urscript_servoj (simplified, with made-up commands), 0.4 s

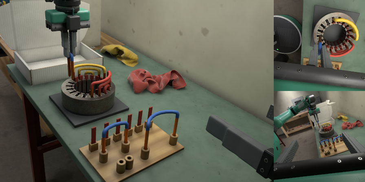R joints 26 35 15 121 -63 82 -23, 466 -245 317, 16 99 -7, 98 -16 -12, 110. L joints 100 63 -86 114 -80 98 138, 510 322 200, 0 -2 -100, 100 -6 0, 8. Torso joints 570. Camera 170 -353 496, 59 64 -48, 77 -64 9
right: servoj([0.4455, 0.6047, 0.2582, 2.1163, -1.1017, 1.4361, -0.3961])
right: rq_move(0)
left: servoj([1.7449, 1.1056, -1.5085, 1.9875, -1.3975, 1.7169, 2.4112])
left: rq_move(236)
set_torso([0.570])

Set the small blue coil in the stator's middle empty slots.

left: servoj([1.6989, 1.1149, -1.5253, 2.0063, -1.4422, 1.6718, 2.4100])
left: rq_move(255)
